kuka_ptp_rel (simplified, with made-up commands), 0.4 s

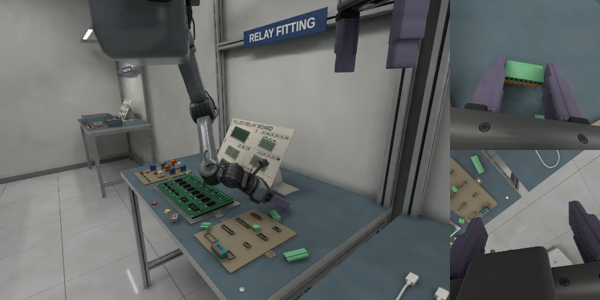R joints -9 131 7 137 -56 24 150, 330 -360 462, 0 0 -100, 0 -100 0, 94. L joints 15 16 -99 72 65 -38 -133, 377 52 32, 85 -4 -53, -4 -100 2, 41. Torso joints 621. Base. Camera 94 -671 443, 11 95 -28, 99 -13 -4

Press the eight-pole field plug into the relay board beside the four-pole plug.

R: PTP_REL {A1 0.07, A2 -0.02, A3 -0.14, A4 -0.08, A5 -0.06, A6 -0.02, A7 -0.17}
L: PTP_REL {A1 -1.72, A2 17.42, A3 -0.49, A4 27.52, A5 -5.35, A6 -9.37, A7 3.37}
L: GRIP(32.1)
